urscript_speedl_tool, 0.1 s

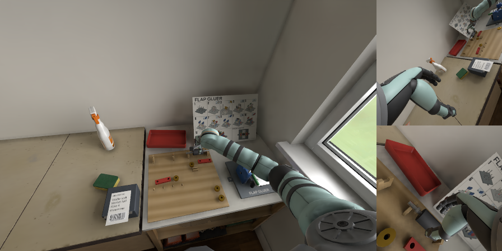R 79 613 505, 0 100 0, -19 0 98, 48, tips 13 9 104, 18 69 105, 3 70 105. L -468 278 60, 0 100 0, -14 0 -99, 64, tips 13 -1 104, 17 -78 106, 3 -77 105. Base. Head -22 36. Camera 1397, 3 66 75, 100 -4 0

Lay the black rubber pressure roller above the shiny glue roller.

speedl(in_tool([0.002, 0.000, 0.080, 0.00, 0.00, 0.00]), a=5) # right
rq_move(104) # right
set_thumb([0.000, 0.000, 0.000]) # right
set_index([0.000, 0.000, 0.000]) # right
set_middle([0.000, 0.000, 0.000]) # right
speedl(in_tool([0.000, 0.000, 0.000, 0.00, 0.00, 0.00]), a=5) # left
rq_move(53) # left
set_thumb([0.000, 0.000, 0.000]) # left
set_index([0.000, 0.000, 0.000]) # left
set_middle([0.000, 0.000, 0.000]) # left
set_base([0.000, 0.000, 0.00])
set_head([0.00, 0.00])
